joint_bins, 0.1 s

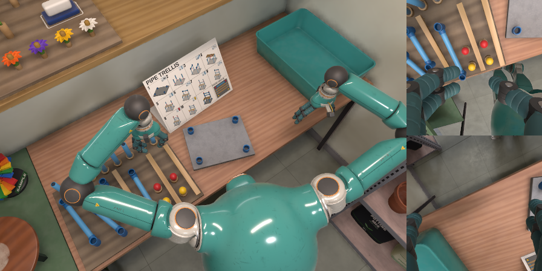R joints 90 96 -54 116 112 -101 -45, 379 -341 1098, 0 0 -100, 0 100 0, 126, tips 0 -75 146, 12 74 147, -12 74 147. L joints 102 91 -45 117 -56 115 -29, 328 298 1189, 0 1 -100, 0 -100 -1, 34, tips 0 27 145, 12 -25 146, -12 -25 146. Torso joints 465. Base. Camera -162 187 2093, 48 -7 -88, -19 -98 -3

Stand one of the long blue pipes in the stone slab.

128 128 128 128 128 128 128 255 128 128 128 128 128 128 128 128 128 128 128 128 128 128 128 127 71 128 128 128 128 128 128 128 128 128 128 133 129 127
